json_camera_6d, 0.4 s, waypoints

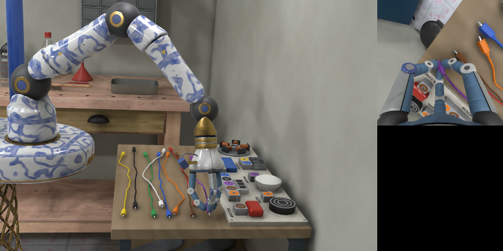R 52 209 1206, 4 100 -5, -28 6 96, 9, tips 0 -13 145, 11 5 145, -11 5 145. Base. Camera 562, 6 -96 -27
{"arm": {"position": [0.052, 0.209, 1.206], "rotation": [-0.960, 0.023, -0.280, -0.279, 0.055, 0.959], "gripper": 0.009, "thumb": [0.000, -0.013, 0.145], "index": [0.011, 0.005, 0.145], "middle": [-0.011, 0.005, 0.145]}, "base": [0.000, 0.000, 0.000]}

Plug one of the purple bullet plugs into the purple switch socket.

{"arm": {"position": [0.053, 0.203, 1.207], "rotation": [-0.971, 0.044, -0.236, -0.235, 0.019, 0.972], "gripper": 0.000, "thumb": [0.000, -0.002, 0.139], "index": [-0.006, -0.003, 0.135], "middle": [0.006, -0.004, 0.135]}, "base": [0.000, 0.000, 0.000]}
